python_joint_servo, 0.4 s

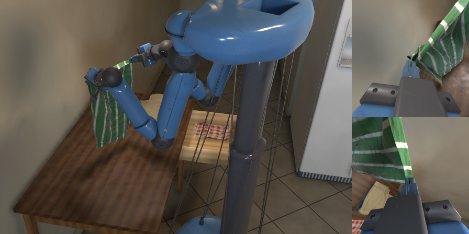R joints -44 12 135 -37 -93 -68, 504 3 1297, 88 0 -47, 47 0 88, 2. L joints 28 5 144 40 -94 -73, 505 280 1297, 85 -27 -45, -52 -48 -70, 2. Torso joints 836. Base. Camera -596 1252 2041, 47 -70 -54, -82 -58 3
right.servo_j([-0.763, 0.214, 2.363, -0.653, -1.624, -1.194])
right.gripper.move(0.002)
left.servo_j([0.487, 0.096, 2.512, 0.692, -1.635, -1.276])
left.gripper.move(0.002)
torso.move(0.836)
base.move(0.000, 0.000, 0.000)

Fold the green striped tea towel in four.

right.servo_j([-0.761, 0.215, 2.361, -0.656, -1.626, -1.194])
right.gripper.move(0.001)
left.servo_j([0.487, 0.096, 2.511, 0.685, -1.634, -1.279])
left.gripper.move(0.001)
